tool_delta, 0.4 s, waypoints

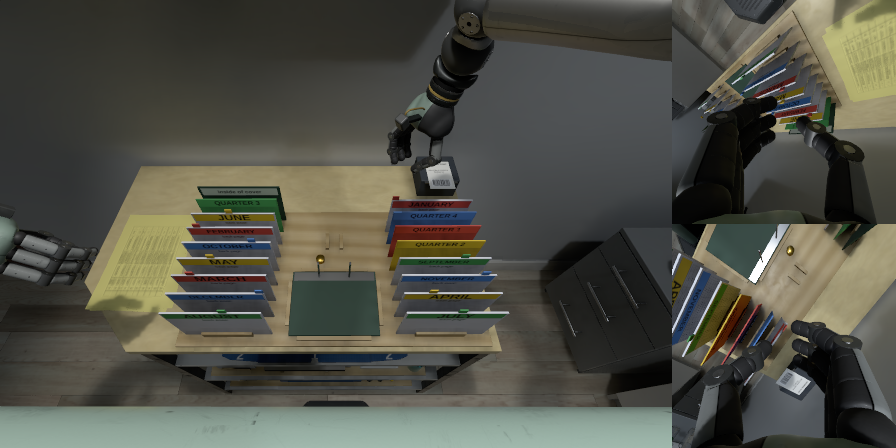R 157 478 502, -21 98 -4, -62 -11 77, 22, tips 0 -23 145, 23 17 147, 0 17 147, -23 17 147. L -434 468 257, 51 84 19, -70 28 66, 23, tips 0 24 145, 23 -17 147, 0 -17 147, -23 -17 147. Base. Head 0 55. Camera 794, 0 82 57, 100 0 0

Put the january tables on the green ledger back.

R463482521494501522490t500508497i500496499m500496499r500496499 L479508545499488435488t500490497i500504498m500504498r500504498 B500500500
